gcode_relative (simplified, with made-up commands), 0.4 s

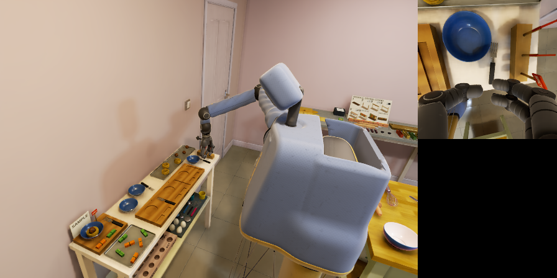R 588 -576 75, -3 -12 -99, -20 -97 13, 15, tips 0 -20 159, 15 18 160, -15 18 160. Base. Camera 75 838 994, 30 -84 -46, -93 -36 5

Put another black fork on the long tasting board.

G91 G1 X-0.9 Y-16.2 Z-10.4 A-0.4 B0.3 C-0.6 S15.4
